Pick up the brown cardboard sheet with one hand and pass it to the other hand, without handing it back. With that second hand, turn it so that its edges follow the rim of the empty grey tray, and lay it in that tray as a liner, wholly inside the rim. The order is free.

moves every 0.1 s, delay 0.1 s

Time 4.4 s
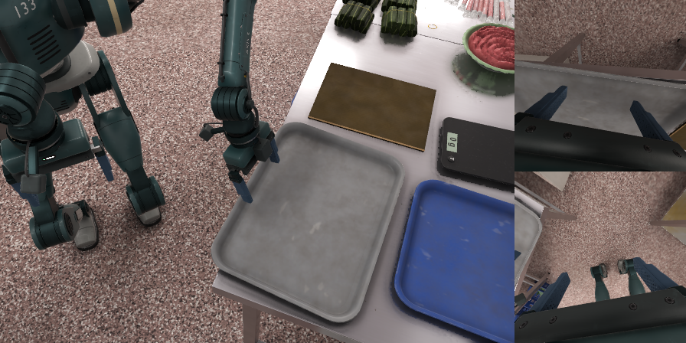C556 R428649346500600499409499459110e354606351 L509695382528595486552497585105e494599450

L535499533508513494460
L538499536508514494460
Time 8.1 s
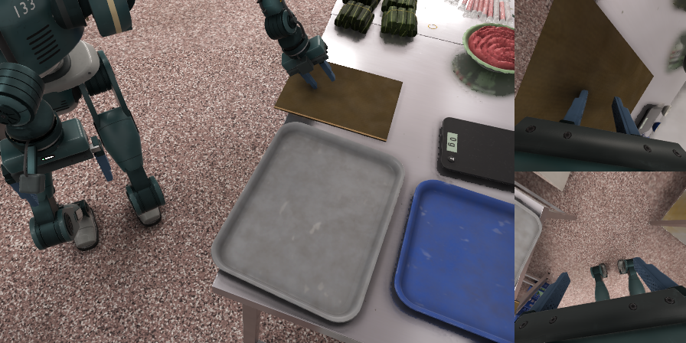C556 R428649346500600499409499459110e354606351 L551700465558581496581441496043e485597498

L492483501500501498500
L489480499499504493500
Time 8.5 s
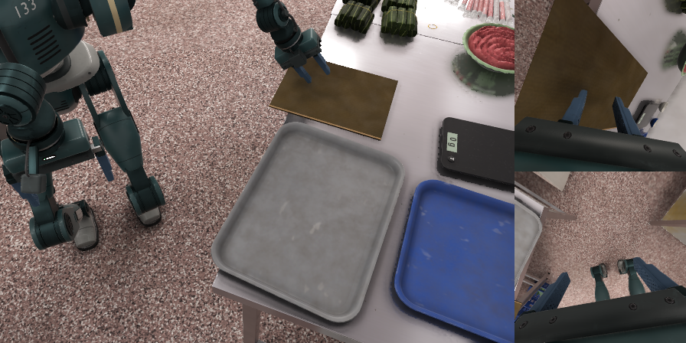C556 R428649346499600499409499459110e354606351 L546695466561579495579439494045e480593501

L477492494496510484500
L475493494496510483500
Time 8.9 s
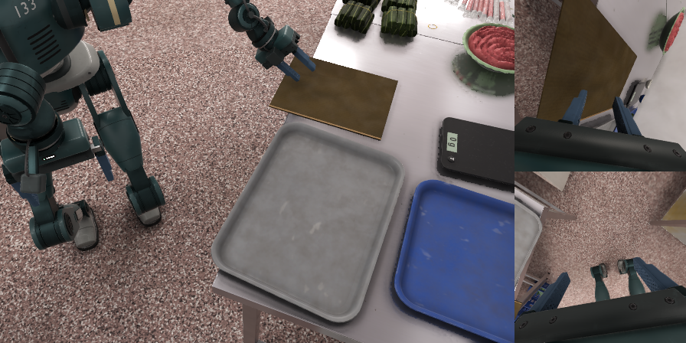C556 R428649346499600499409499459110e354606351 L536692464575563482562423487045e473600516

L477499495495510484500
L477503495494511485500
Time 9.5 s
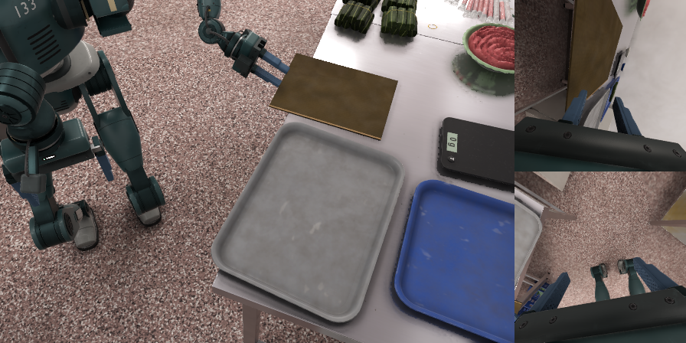C556 R428649346499600499409499459110e354607351 L521694460585530456528405488045e468618527

L476509495492512486500e527521484
L479510495493511487500e539519471
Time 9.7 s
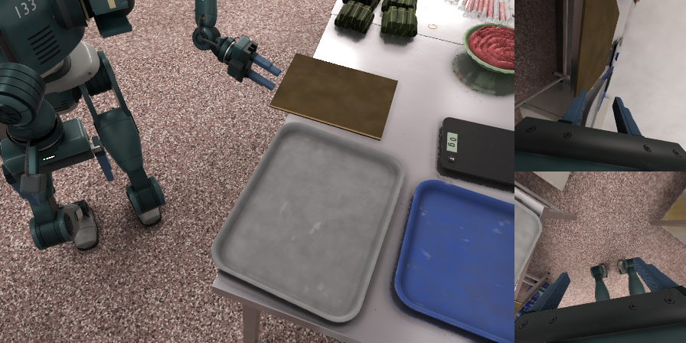C556 R428649346500600499409499459110e354606351 L517695459584521449519402491045e470620526

L483511494494510489500e552520450
L492515490495508491500e551525442
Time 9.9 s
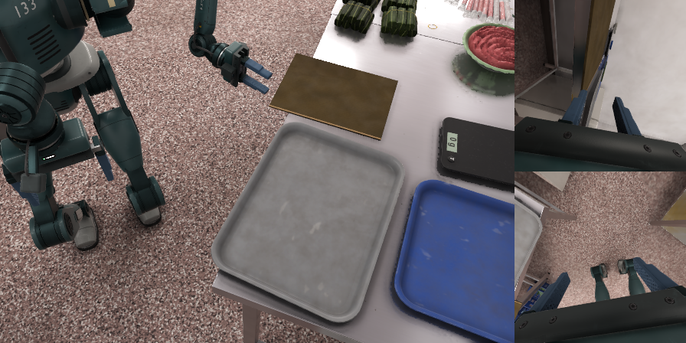C556 R428649346500600499409499459110e354606351 L512698458580508440507400496045e484626515

L503521485496505495500e537530449
L514518483498501497500e519522469
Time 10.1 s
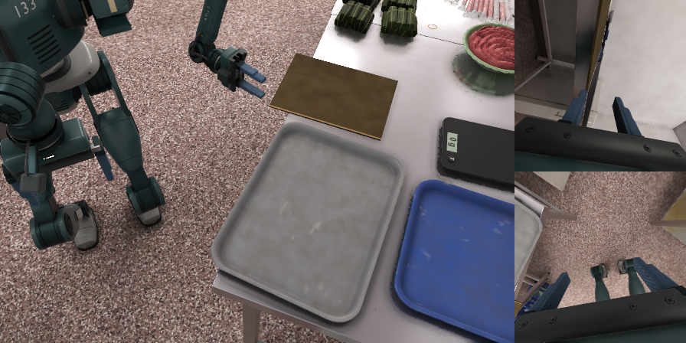C556 R428649346500600499409499459110e354606351 L510700456577503436502400498045e490629508

L519511483e509512485
L518505485e503503494
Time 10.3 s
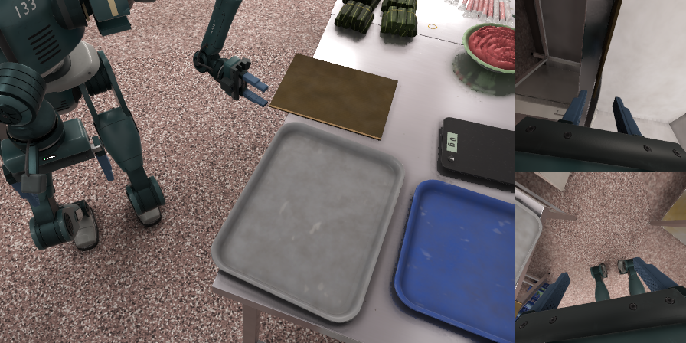C556 R428649346500600499409499459110e354606351 L513705453576500435500400500045e494634501

L513502489e502500498
L508500493e501499499
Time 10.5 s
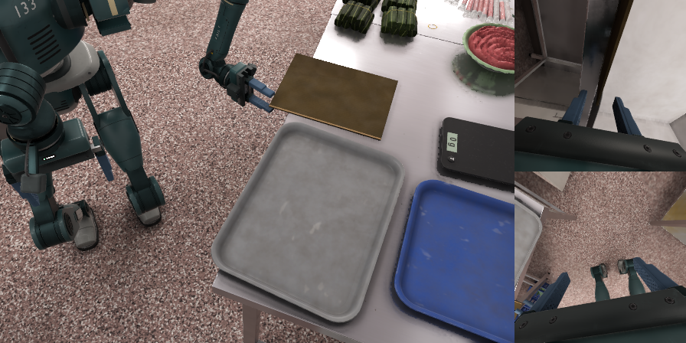C556 R428649346500600499409499459110e354606351 L517706450576499435499400500045e495635500

Le500498500
hold
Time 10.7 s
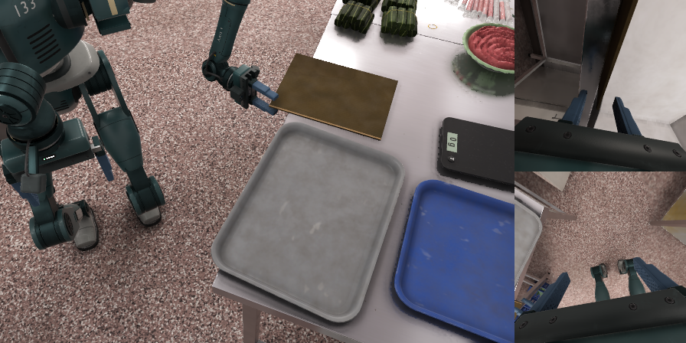C556 R428649346500600499409499459110e354606351 L519706448576500435500400500045e495635499

hold
R500500500500500500460 L502501500500500500460
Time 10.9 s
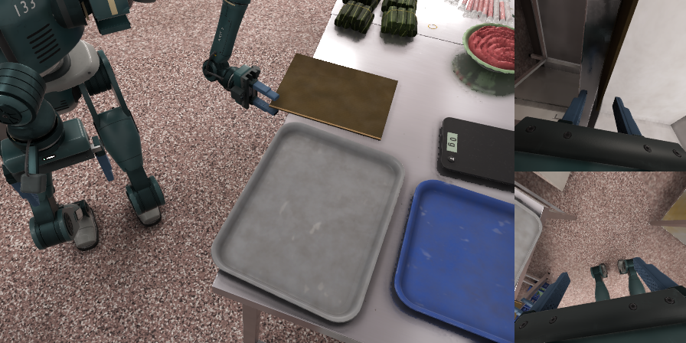C556 R428649346500600499409499459110e354606351 L519706448576500435500400500045e495635499

R500500500500500500460 L503502501500500500460
R500500500500500500460 L503502501500500500460
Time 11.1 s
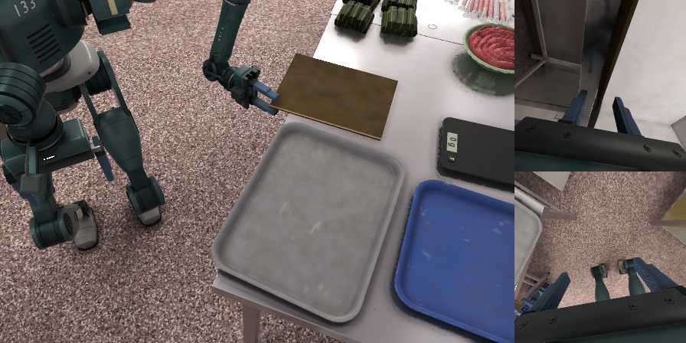C556 R428649346500600499409499459107e354606351 L519706448576500435500400500045e495635499

R500500500500500500460 L501501500500500500464
R500500500500500500460
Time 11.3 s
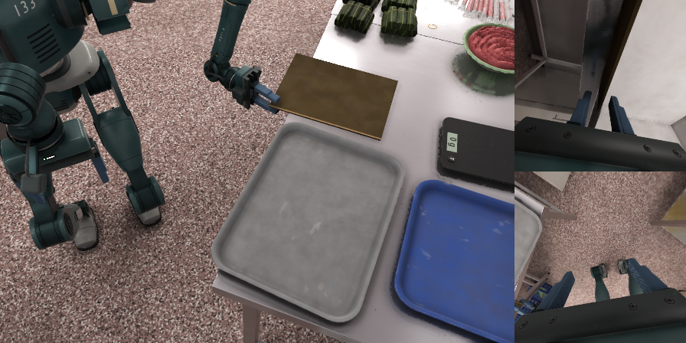C556 R428649346500600499409499459084e354606351 L520707448576500435500400500022e495635499

R500500500500500500465
hold
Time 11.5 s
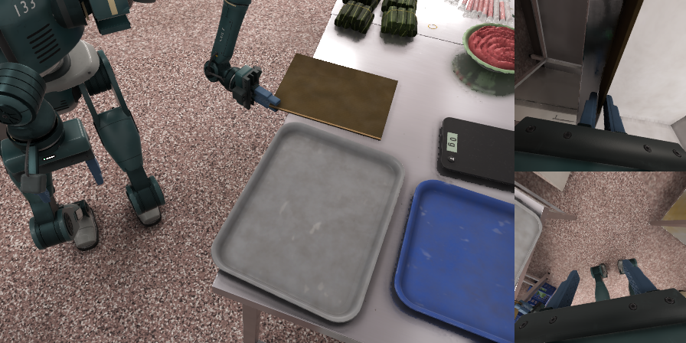C556 R428649346500600499409499459066e354606351 L520706448576500435500400500004e495635499

R500500500500500499500 L500499500
R504501499501501495500 L498491501
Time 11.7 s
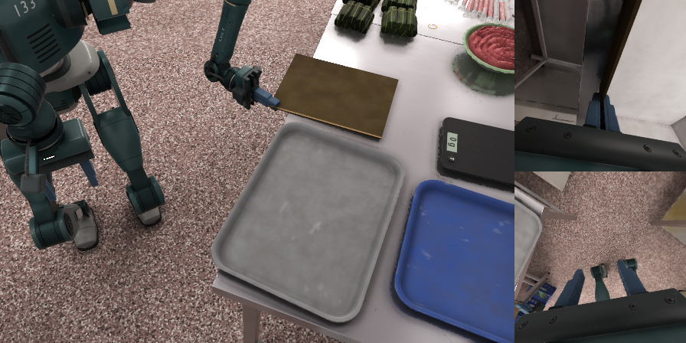C556 R428649346500600499409499459053e354606351 L520707448576500435500400500003e495635499

R508503497503502491500e496503496 L497480502e493482514
R511505495504502486500e486510490 L496471502e489473519
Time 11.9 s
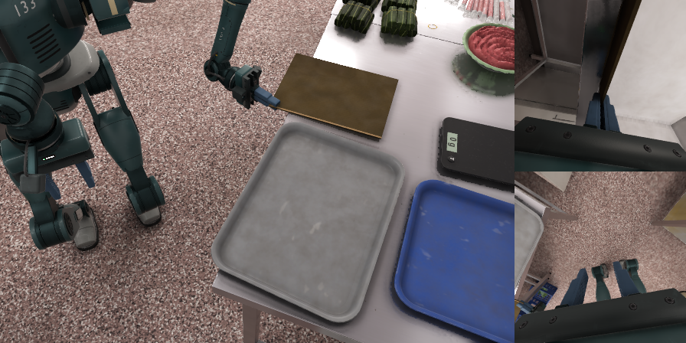C556 R429649346502600500409502459045e353606351 L520705448576500435500400500003e495634500

R514505494504502483500 L495465501500501500500e484469522
R515505494505503481500 L493464495500504499500
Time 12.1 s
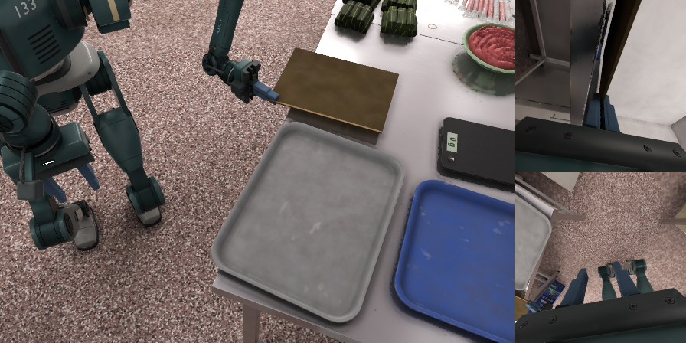C556 R431650345511599503409511461045e351608349 L519700448576501435500400499003e492629504

R515505494505503481500 L491470489500508499500
R515505494505503481500 L488477480500513499500
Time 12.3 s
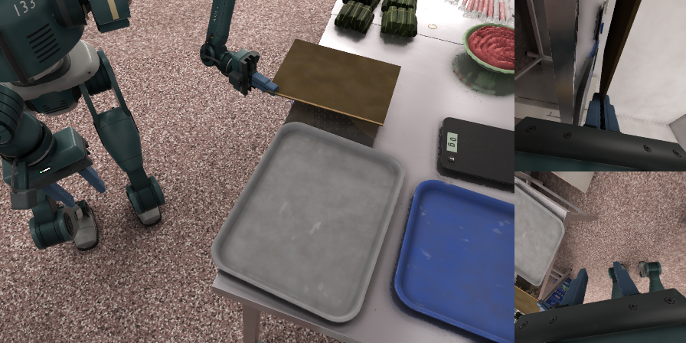C556 R435652344528596507411529464045e345613345 L517690447574500432500400500003e487619510

R515504494505503481500 L485481473500516500500
R515505494505503481500 L484483469500518500500
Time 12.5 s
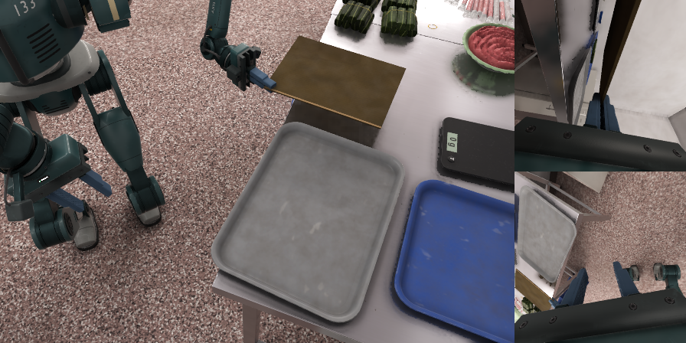C556 R437652343538592509414539467045e343615344 L515687444569500427500400500003e486617511

R515504494505503481500 L484483469500519499500
R515504493505503481500 L484484469500519499500
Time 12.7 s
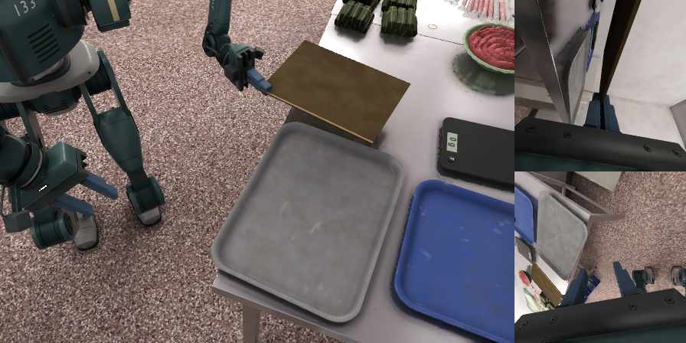C556 R441654342551585511420552470045e339620342 L512683437559501419500400500003e484615512

R515503493505503481500 L483484469500519500500
R514503493505503482500 L483484470500519500500
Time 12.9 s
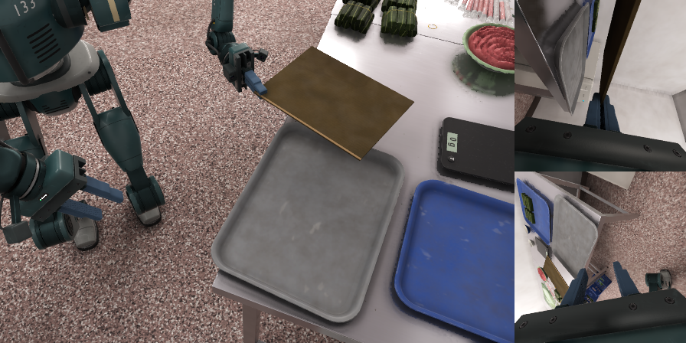C556 R444654340562577513427563474045e336625340 L509680430547500412500400500003e483612512

R514502494505503481500 L483483471500519499500
R513503493505503481500 L483483470499519499500
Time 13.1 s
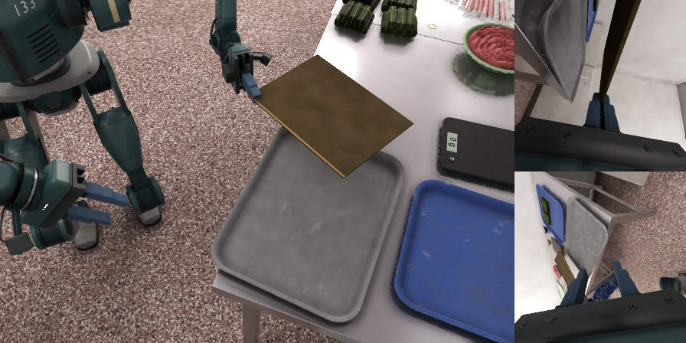C556 R447655339572568515436573478045e334631340 L505676424534501406501400499003e483611512

R513503493505503481500 L482483470499519500500
R513502493505503481500 L483484471500518500500
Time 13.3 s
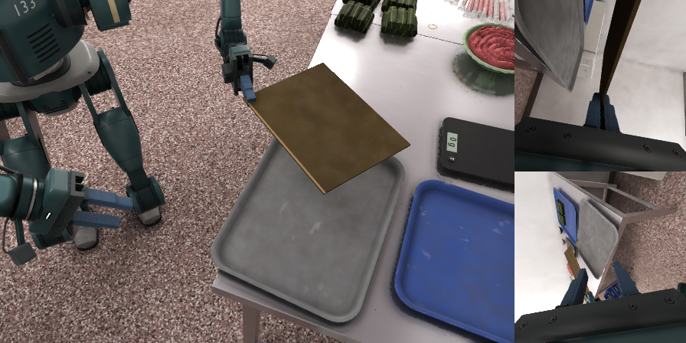C556 R450656338581556515446582482045e332637339 L502673417520500402500400500003e483610512

R513502493505503481500 L483484472500518499500
R512502492505503481500 L483484472500519499500
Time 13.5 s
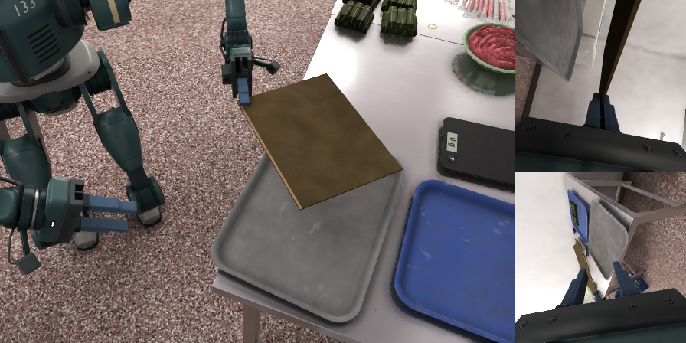C556 R453656336588544516458590486045e331644340 L498669411507500400500400500003e484610510

R512502492505503481500 L482484472500519500500
R512502492505503482500 L483483473500519500500
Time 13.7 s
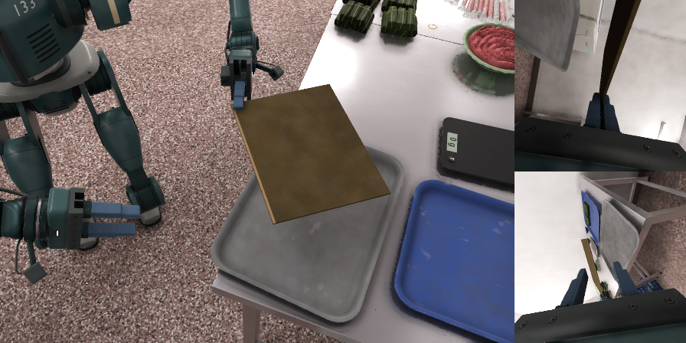C556 R455656335594531515470595491045e331652341 L495666405493500400500400500003e485611509

R513502493505503483500 L484484475499518500500
R518502494504503485500 L486487479500515500500
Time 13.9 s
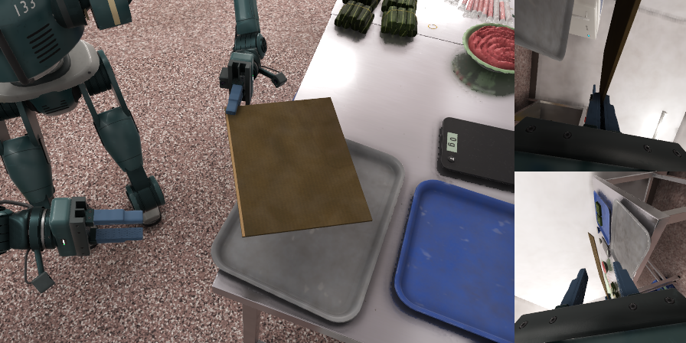C556 R458657333597517515483598495045e333660344 L491662399479501402500400499003e488612506

R524502497503503488500 L489490484500511500500
R530501501 L494494491500507500500
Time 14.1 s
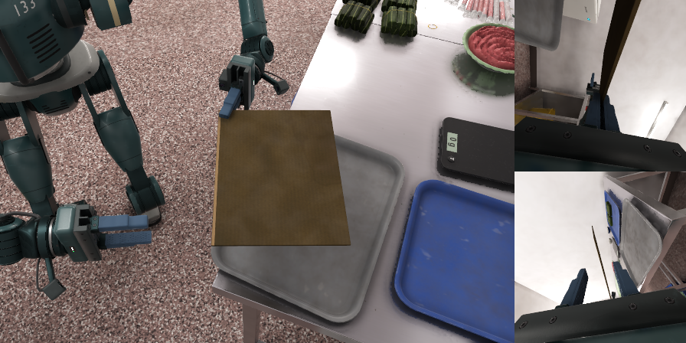C556 R461657332599506513494600499045e337668348 L488660394468500405500400500003e490614504

R534501503
R533499503 L500499500499500500500
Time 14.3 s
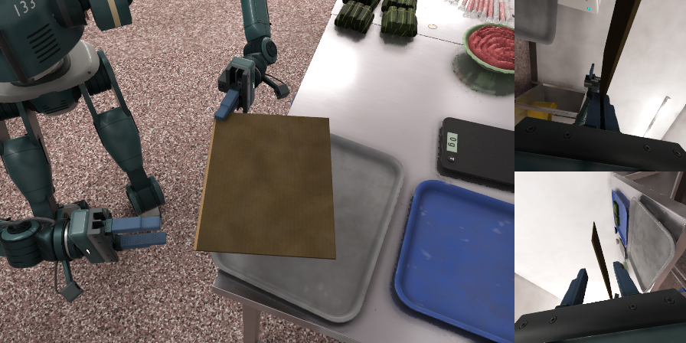C556 R468658332599500512500600500045e344671352 L487658391462501407500400499003e491616502

R529500503
R523500503
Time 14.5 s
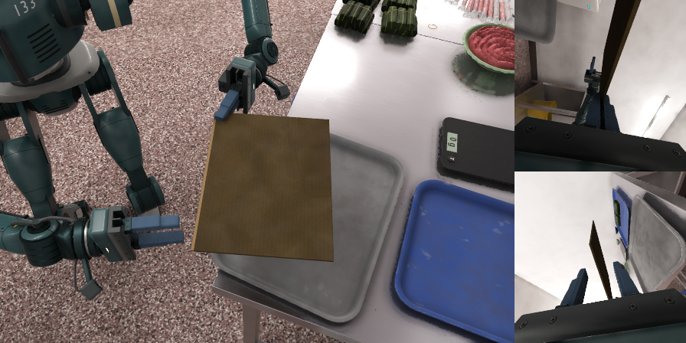C556 R475658333599500512500600500045e352669354 L487658391462500407500400500003e491616502

R518500503 L500500500
R510500501
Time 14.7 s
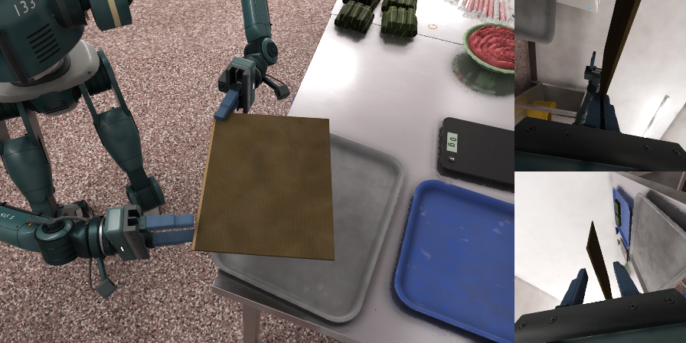C556 R481658334599500512500600500045e359667357 L487658391462500407500400500003e491616502

hold
hold
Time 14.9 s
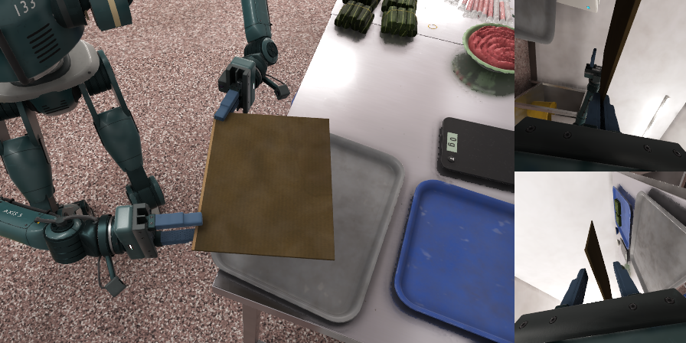C556 R483658334599500512500600500045e360667358 L487658391462500407500400500003e491616502

hold
hold
R500496500500500499460
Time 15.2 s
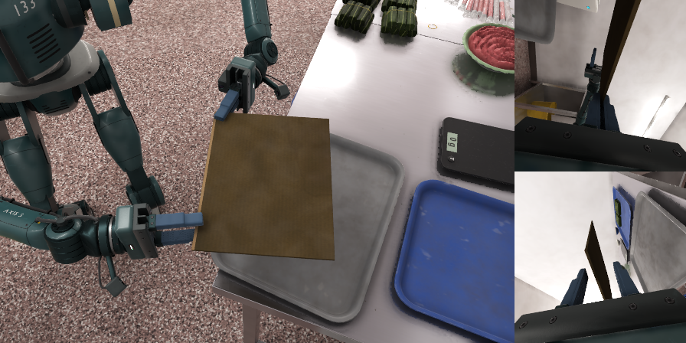C556 R483658334599500512500600500045e360667357 L487658391462500407500400500003e491616502

R501492500500500499460
R501494500500500500460
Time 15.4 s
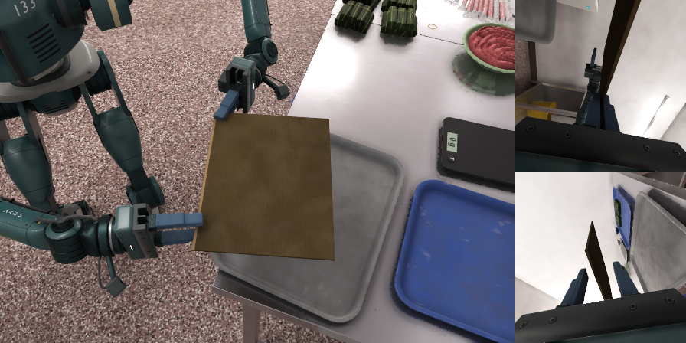C556 R483657334599500512500600500040e360667357 L487658391462500407500400500003e491616502

hold
R500500500
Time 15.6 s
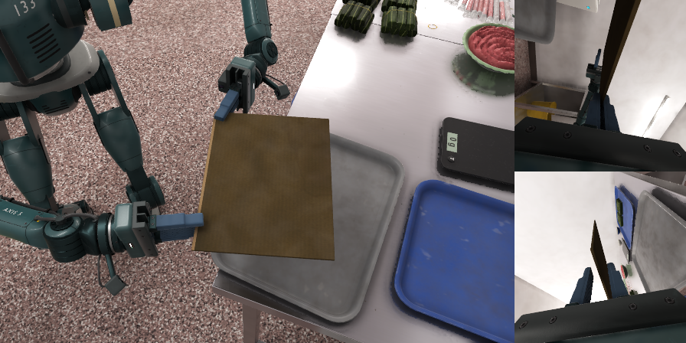C556 R483656334599500512500600500022e360666357 L487658391462500407500400500003e491616502

hold
hold
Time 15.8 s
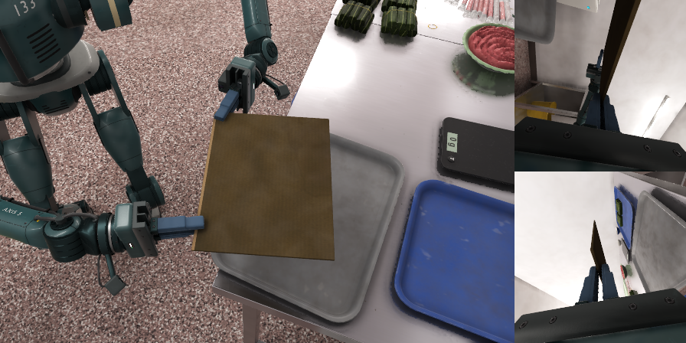C556 R483656334599500512500600500004e360666357 L487658391462500407500400500003e491616502

hold
L500500500500500500532
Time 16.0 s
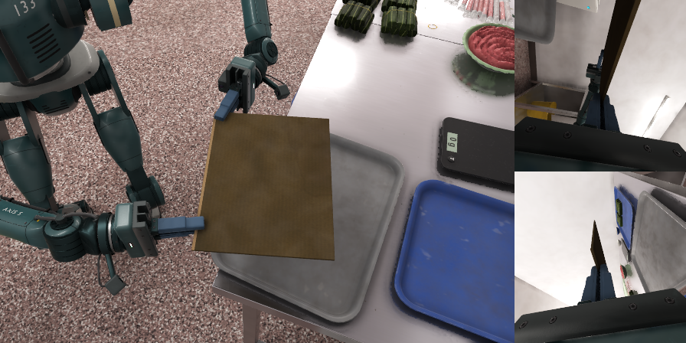C556 R483656334599500512500600499003e360666357 L487658391462500407500400500003e491616502

hold
hold
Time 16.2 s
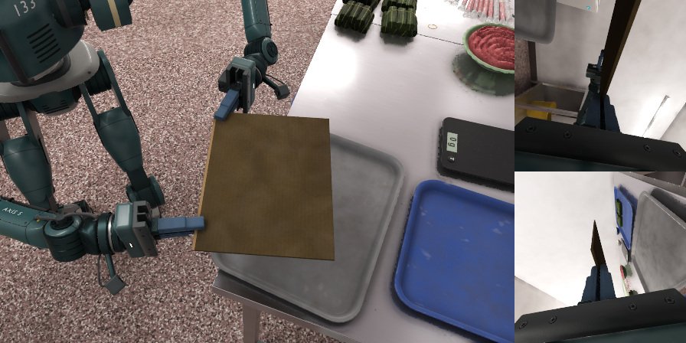C556 R483656334599500512500600500003e360666357 L487658391462500407500400500012e491616502

hold
hold
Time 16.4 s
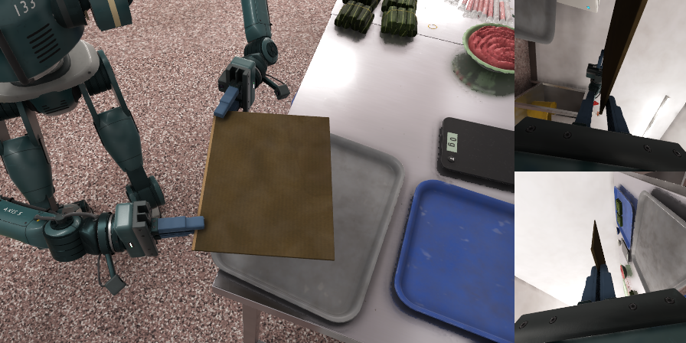C556 R483656334599500512500600500003e360666357 L487658391462500407500400500030e491616502

hold
L500500501
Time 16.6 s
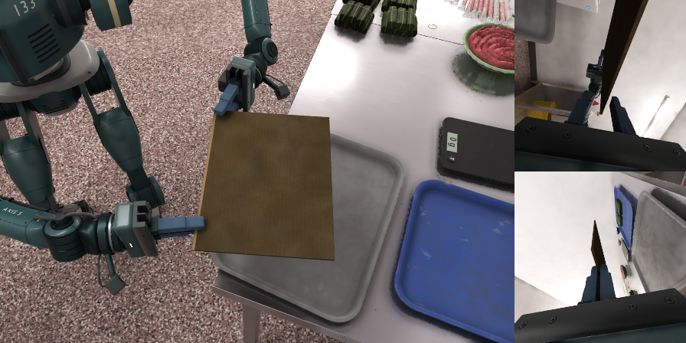C556 R483656334599500512500600500003e360666357 L487658391462500407500400500035e491616502

L503500509
L506500518
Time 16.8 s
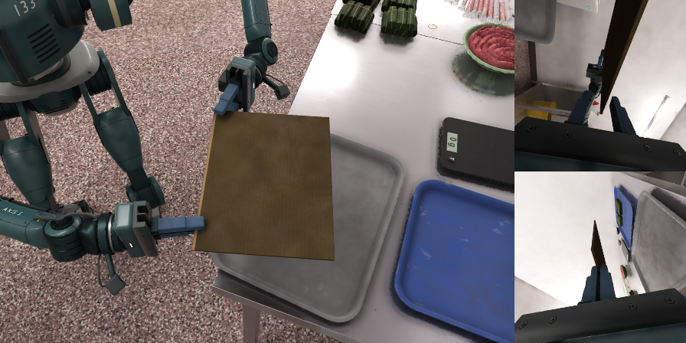C556 R483656334599500512500600500003e360666357 L487658392462500407500400500035e491616502

R501499501500501500500 L506500527e489486510
R504498503500502501500 L500500533
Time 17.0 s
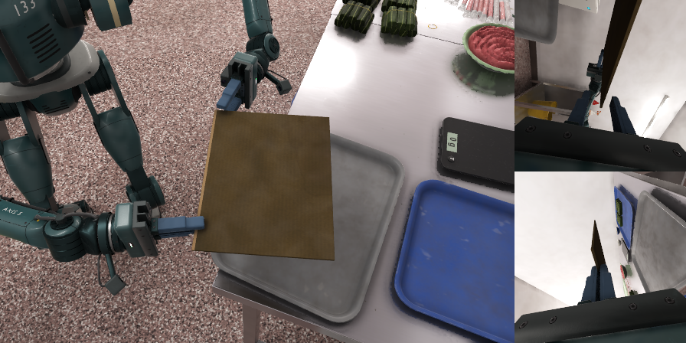C556 R483656334599500511500600500003e360666357 L489658398463500407500400500035e489612504

R511496508501505504500 L486500538
R516494513502508507500 L474500537
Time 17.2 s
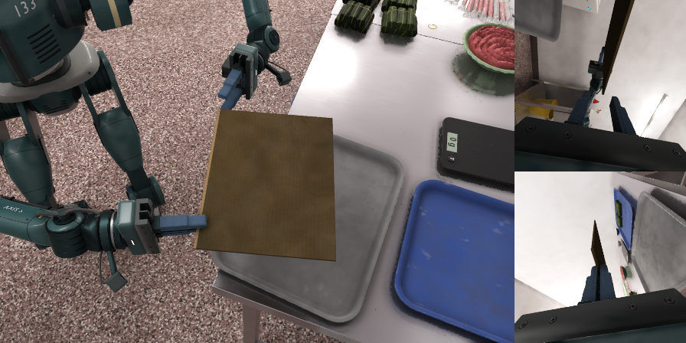C556 R484655335600502509498600500003e360666357 L488658404463500407500400500035e487610506

R514494513501508506500 L477500527
R511496511501506504500e502456487 L485500515
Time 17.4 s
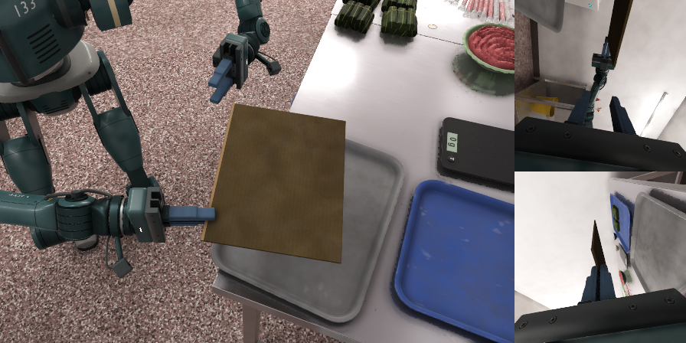C556 R488654338600507503493600501003e360660354 L482658412463500407500400500035e482604508

R511498511502504503500e508446491 L490501509
R510498512502503503500e512438498 L491500509
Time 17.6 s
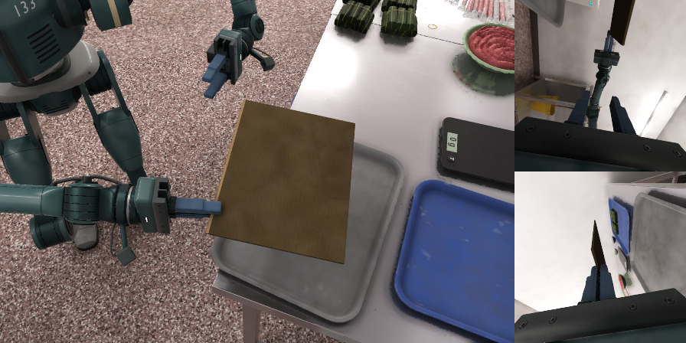C556 R491653341600509498491600502003e362645351 L479658414463500407500400500035e480601510

R508499509501504504500e517433508 L491500510e496496501
R510498508501506504500e525433520 L493500507e496497504
